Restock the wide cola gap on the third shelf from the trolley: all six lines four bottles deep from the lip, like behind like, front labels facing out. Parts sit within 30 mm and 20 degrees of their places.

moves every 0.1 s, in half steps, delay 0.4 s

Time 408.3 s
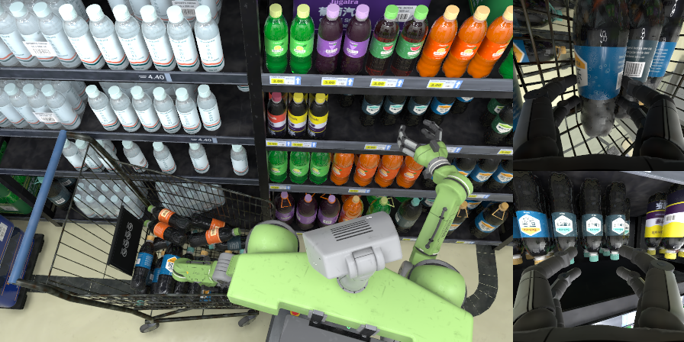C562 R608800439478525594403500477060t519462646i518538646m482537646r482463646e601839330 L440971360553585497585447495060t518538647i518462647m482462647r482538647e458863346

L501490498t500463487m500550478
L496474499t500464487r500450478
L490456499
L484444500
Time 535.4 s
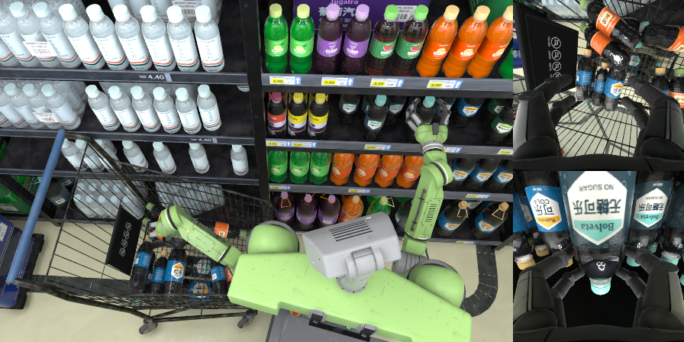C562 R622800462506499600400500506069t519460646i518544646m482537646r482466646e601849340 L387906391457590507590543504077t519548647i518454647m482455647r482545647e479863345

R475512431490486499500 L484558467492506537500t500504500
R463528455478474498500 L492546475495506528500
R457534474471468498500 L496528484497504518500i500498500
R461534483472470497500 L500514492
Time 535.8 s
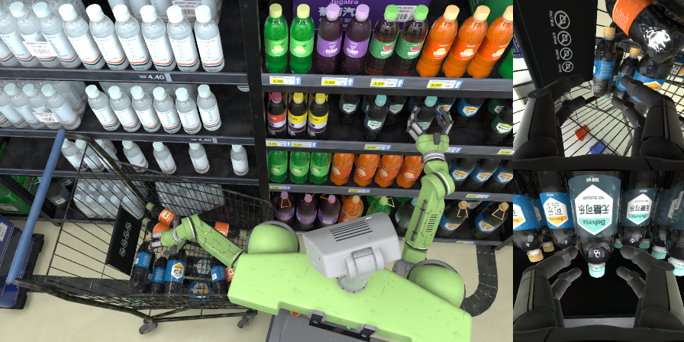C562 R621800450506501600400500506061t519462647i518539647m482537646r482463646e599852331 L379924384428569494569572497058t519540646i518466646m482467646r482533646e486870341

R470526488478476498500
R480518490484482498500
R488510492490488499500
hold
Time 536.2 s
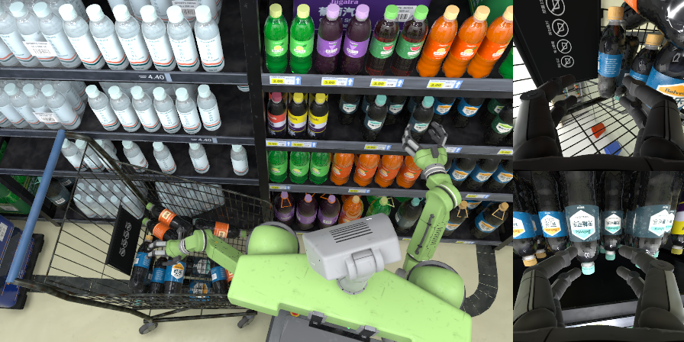C562 R612806441489515598401500489059t519462647i518538646m482537647r482463646e599850328 L377932379417555494556583492069t519543647i518458646m482457647r482543647e488872340

R499500498
R501500498
hold
hold
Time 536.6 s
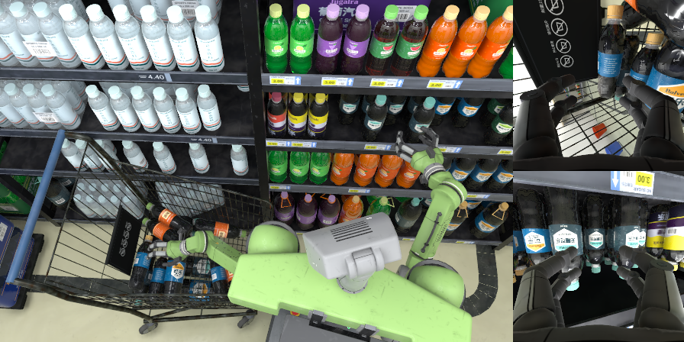C562 R608810439478525594403500478059t519462647i518538646m482537647r482463646e600848330 L377932379417555494555583492069t519543647i518457646m482457647r482543647e488872340

hold
hold
hold
R503498497
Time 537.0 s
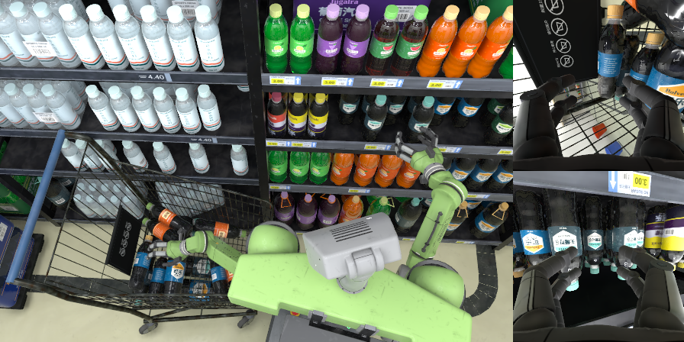C562 R608810439478526594403500477059t519462647i518538646m482537647r482463646e600848330 L377932379417555494555583492069t519543647i518457646m482457647r482543647e488872340

hold
hold
hold
hold
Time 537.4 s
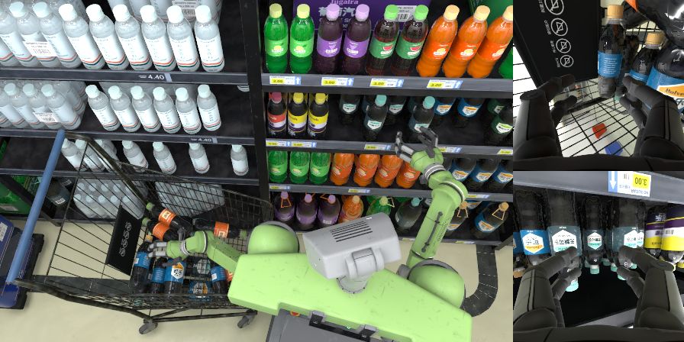C562 R608810439478526594403500478059t519462647i518538646m482537647r482463646e600848330 L377932379417555494555583492069t519543647i518457646m482457647r482543647e488872340

R501504496 L501504498
R501518496e500518500 L501518498e500520500
R501534498e501534502 L501534498e502538499
R501542498e501544502 L501542498e502548499
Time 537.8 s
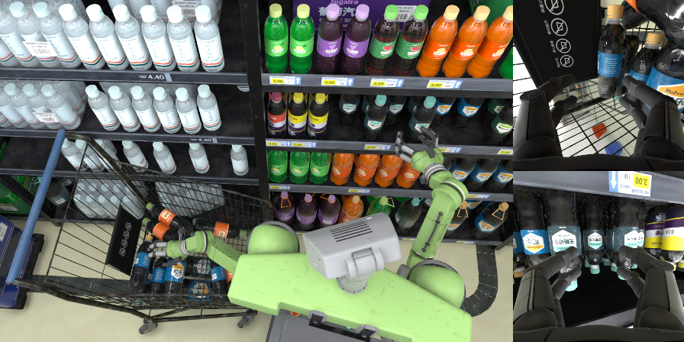C562 R608810439478526594403500478059t519462647i518538646m482537647r482463646e600848330 L377932379417555494555583492069t519543647i518457646m482457647r482543647e488872340

R501538498e501540502 L500538500e501544498
R501528496e501530502 L501526498e500532500
L501510498
L501500498
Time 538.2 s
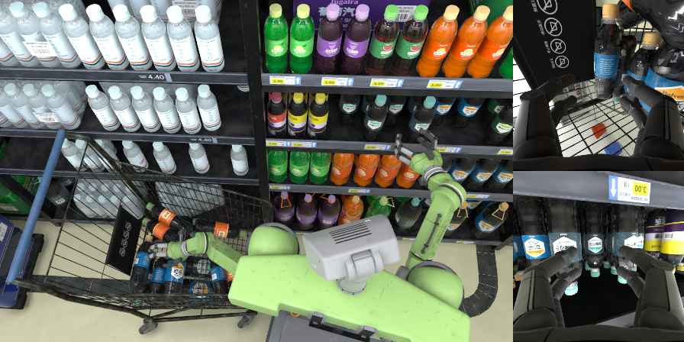C562 R608814439478526594403499478059t519462647i518538646m482537647r482463646e600852329 L377936379417555494555583492069t519543647i518457646m482457647r482543647e488876340

hold
hold
hold
L484508498
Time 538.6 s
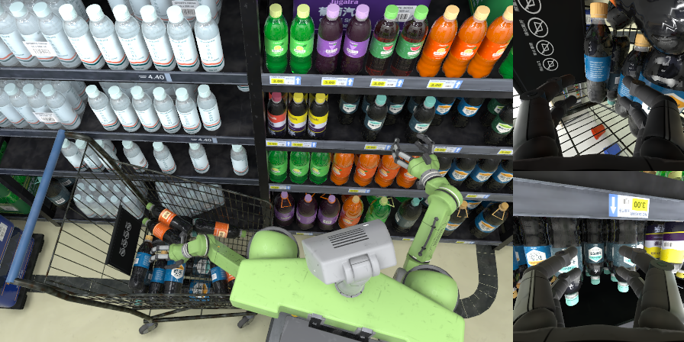C562 R608820439478526594403500478059t519462647i518538646m482537647r482463646e601858330 L377942379417555494555583492069t519543647i518457646m482457647r482543647e488882340

L466520497
L449528497500502500500
L441534496498502499500
L441534494
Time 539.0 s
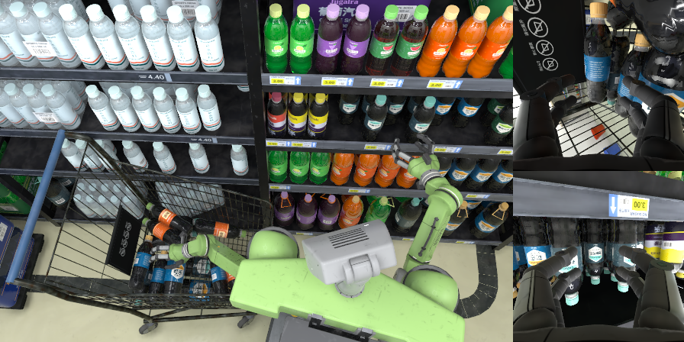C562 R608820439478526594403500478059t519462647i518538646m482537647r482463646e600858330 L377942379417555494555583492069t519543647i518457646m482457647r482543647e488882340

L450530495
L462524496
L468520495
L474516497
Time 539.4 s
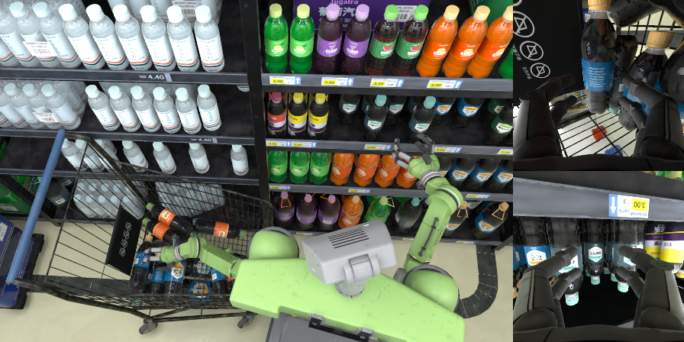C562 R608820439478526594403500477059t519462647i518538646m482537647r482463646e600858330 L365949379417555494555583491069t519543647i518457646m482457647r482543647e479881345

L478514498
L488510497
L497504497
Lt500502501r500504500
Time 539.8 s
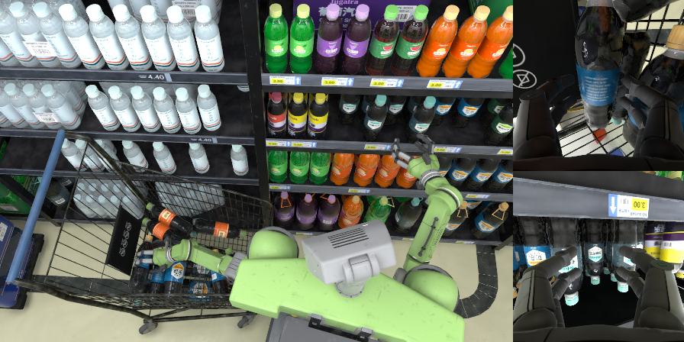C562 R608820439478526594403500477059t519462647i518538646m482537647r482463646e600858330 L356954378417555494555583491069t519543647i518457646m482457647r482542647e465877351

hold
Lt500503501r500505500
Lt500504501
Lt500500501i500501500m500501500r500501500
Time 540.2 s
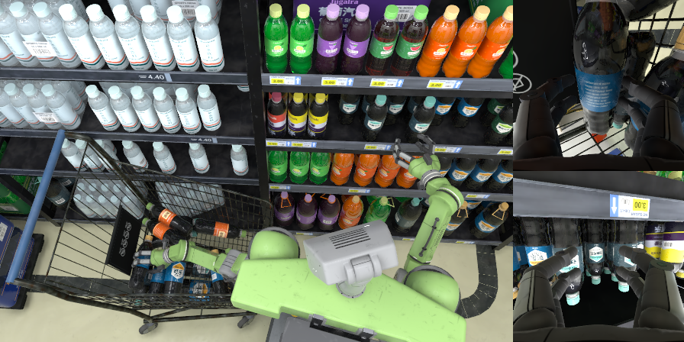C562 R609820439478525594403499478059t519462647i518538646m482537647r482463646e600858330 L355955378417556495556582490067t518541646i518457646m482457647r482540647e462876352

Lt500494500i500507500m500507500r500494500
Lt500488500i500512500m500512500r500488500
Lt500488500i500512500m500512500r500501500
Lt500492499i500514498m500513498r500487497
Lt500479494i500535490m500534490r500466489
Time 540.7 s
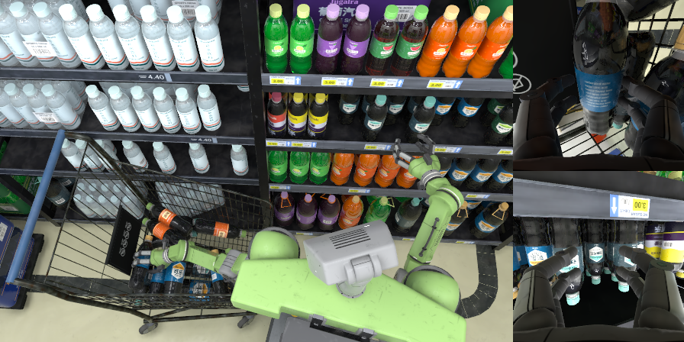C562 R609820439478525594403499478059t519462647i518538646m482537647r482463646e600858330 L355955378417556495556582490067t518541647i518457646m482457647r482540647e462876352

Lt500465487i500551479m500550479r500450478
Lt500464486i500553477m500551477r500449476
Li500552477
Lr500451477
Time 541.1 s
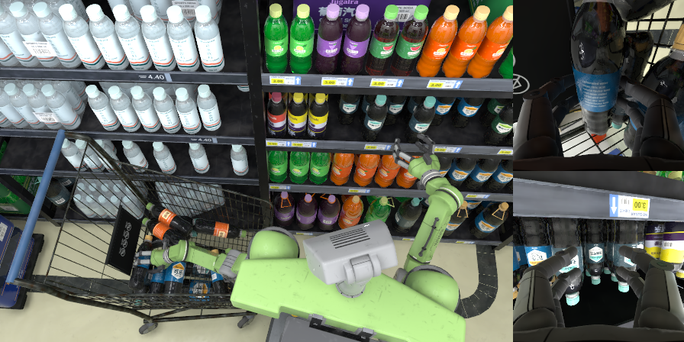C562 R609820439478526594403499478059t519462647i518538646m482537647r482463646e600858330 L355956378417556495556582490059t518536647i518461647m482462647r482536647e462876352

hold
hold
hold
L502486499
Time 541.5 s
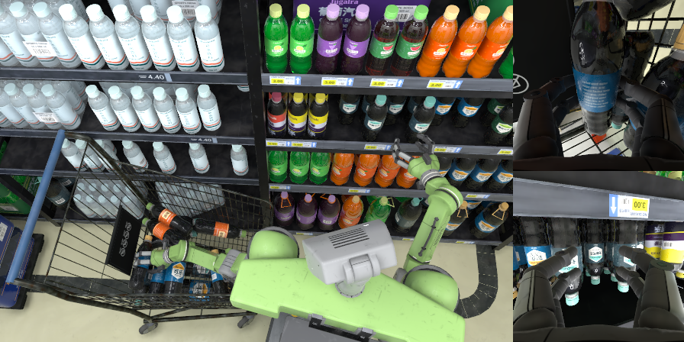C562 R608820439478526594403499478059t519462647i518538646m482537647r482463646e600858330 L355956378417556495556582491056t518534646i518462646m482463646r482534646e462876352

L511472499
L516458500
L522446502
L533434501
L541422503
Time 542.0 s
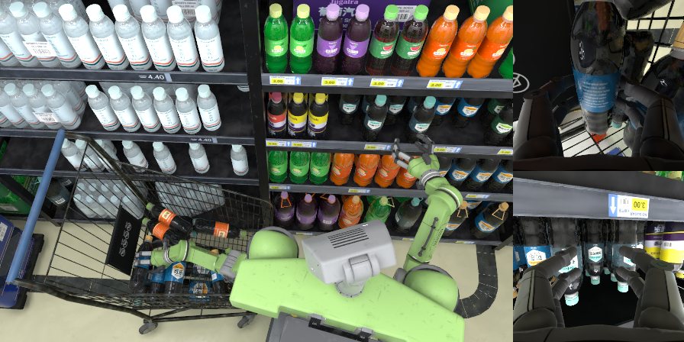C562 R608820439478526594403500478059t519462647i518538646m482537647r482463646e600858330 L356955378417556494556582490056t518534646i518462646m482463646r482534646e463876352

L543418501
L541416501
L535430501
L527446501
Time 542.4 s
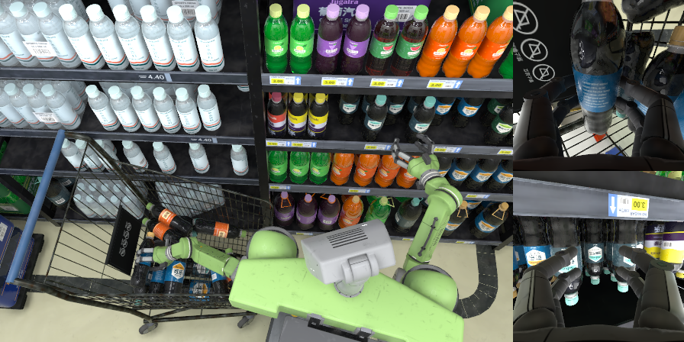C562 R608820439478526594403500478059t519462647i518538646m482537647r482463646e600858330 L362942379417556495556582491056t518534646i518462646m482463646r482534646e477880345

L515468500
L506484500
hold
hold
